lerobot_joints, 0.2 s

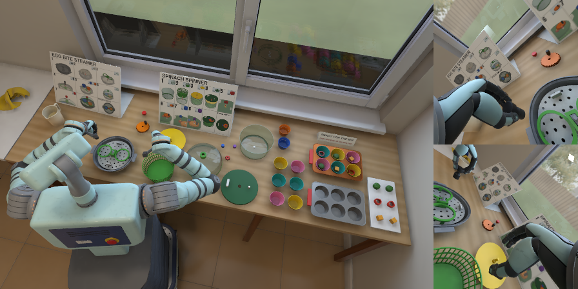R joints 29 41 -17 142 72 -120 78, 418 -172 184, 12 4 -99, 95 27 13, 46, tips 13 10 105, 18 68 106, 3 68 105. L joints 48 41 -34 119 71 -120 96, 503 148 158, 1 0 -100, -100 2 -1, 20, tips 13 -23 105, 18 -55 105, 4 -56 105. Torso joints 227. Base. Camera -298 -378 1354, 51 -6 -86, -6 -100 3
{"right_j1.pos": 28.8, "right_j2.pos": 41.1, "right_j3.pos": -16.5, "right_j4.pos": 142.3, "right_j5.pos": 72.3, "right_j6.pos": -119.6, "right_j7.pos": 78.4, "right_grip.pos": 57, "right_thumb_x.pos": 12.8, "right_thumb_y.pos": 9.6, "right_thumb_z.pos": 104.6, "right_index_x.pos": 17.7, "right_index_y.pos": 68.3, "right_index_z.pos": 105.6, "right_middle_x.pos": 3.5, "right_middle_y.pos": 68.2, "right_middle_z.pos": 105.4, "left_j1.pos": 47.8, "left_j2.pos": 40.9, "left_j3.pos": -33.6, "left_j4.pos": 119.5, "left_j5.pos": 70.8, "left_j6.pos": -119.7, "left_j7.pos": 95.5, "left_grip.pos": 25, "left_thumb_x.pos": 13.1, "left_thumb_y.pos": -22.7, "left_thumb_z.pos": 104.6, "left_index_x.pos": 17.7, "left_index_y.pos": -55.3, "left_index_z.pos": 105.1, "left_middle_x.pos": 3.5, "left_middle_y.pos": -55.7, "left_middle_z.pos": 105.4, "t1.pos": 226.8, "forward.pos": 0.0, "left.pos": 0.0, "turn_left.pos": 0.0}

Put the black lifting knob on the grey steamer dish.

{"right_j1.pos": 28.3, "right_j2.pos": 34.2, "right_j3.pos": -25.6, "right_j4.pos": 141.1, "right_j5.pos": 57.7, "right_j6.pos": -114.8, "right_j7.pos": 74.7, "right_grip.pos": 40, "right_thumb_x.pos": 12.8, "right_thumb_y.pos": 16.6, "right_thumb_z.pos": 104.6, "right_index_x.pos": 17.7, "right_index_y.pos": 60.6, "right_index_z.pos": 105.6, "right_middle_x.pos": 3.5, "right_middle_y.pos": 64.2, "right_middle_z.pos": 105.4, "left_j1.pos": 48.7, "left_j2.pos": 34.4, "left_j3.pos": -39.8, "left_j4.pos": 121.7, "left_j5.pos": 71.3, "left_j6.pos": -133.2, "left_j7.pos": 114.9, "left_grip.pos": 7, "left_thumb_x.pos": 14.5, "left_thumb_y.pos": -38.4, "left_thumb_z.pos": 99.7, "left_index_x.pos": 16.8, "left_index_y.pos": -46.8, "left_index_z.pos": 101.9, "left_middle_x.pos": 4.1, "left_middle_y.pos": -48.7, "left_middle_z.pos": 102.6, "t1.pos": 228.0, "forward.pos": -0.1, "left.pos": -0.1, "turn_left.pos": 0.0}
